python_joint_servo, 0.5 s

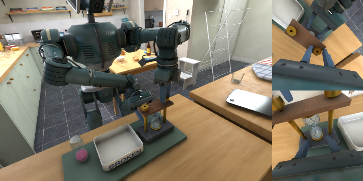R joints 84 -2 -115 95 -156 81 113, 500 91 47, 84 8 -54, 9 -100 0, 60. L joints 96 29 -90 81 -85 93 85, 526 139 162, -1 0 -100, -55 84 0, 35. Torso joints 426. Base. Camera 875 -125 437, -80 34 -49, 42 90 -7
right.servo_j([1.475, -0.041, -2.001, 1.658, -2.722, 1.416, 1.965])
right.gripper.move(0.060)
left.servo_j([1.677, 0.511, -1.579, 1.416, -1.480, 1.631, 1.489])
left.gripper.move(0.035)
torso.move(0.426)
base.move(0.000, 0.000, 0.000)

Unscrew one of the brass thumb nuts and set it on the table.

right.servo_j([1.466, -0.039, -2.004, 1.649, -2.712, 1.400, 1.962])
left.servo_j([1.653, 0.506, -1.543, 1.408, -1.505, 1.657, 0.358])
